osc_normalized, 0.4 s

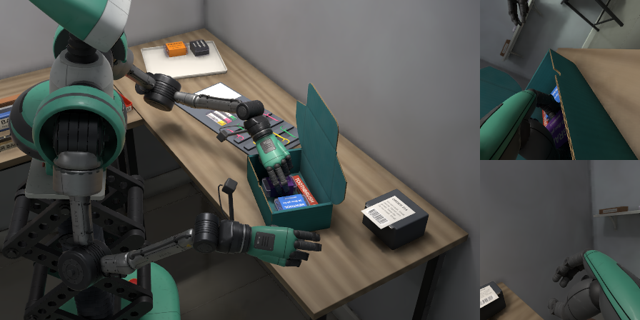R 516 -434 194, 74 35 -58, 63 -66 40, 24, tips 15 27 124, 24 66 125, 6 66 125, -10 41 66, -21 39 59. L 536 -49 32, 35 -14 -93, -10 98 -19, 49, tips 14 -12 125, 24 -76 125, 6 -77 125, -10 -43 56, -22 -42 51. Base. Camera 250 -1339 1120, 11 79 -61, 99 -13 0

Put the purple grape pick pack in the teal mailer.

[0.000, 0.000, 0.000, 0.000, 0.000, 0.000, 0.49, 0.000, 0.000, 0.000, 0.000, 0.000, 0.000, 0.000, 0.000, 0.000, 0.000, 0.000, 0.000, 0.000, 0.000, 0.000, 0.016, 0.000, -0.010, 0.000, 0.000, 0.000, 0.28, 0.000, 0.000, 0.000, 0.000, 0.000, 0.000, 0.000, 0.000, 0.000, 0.000, 0.000, 0.000, 0.000, 0.000, 0.000, 0.000, 0.000, 0.000]
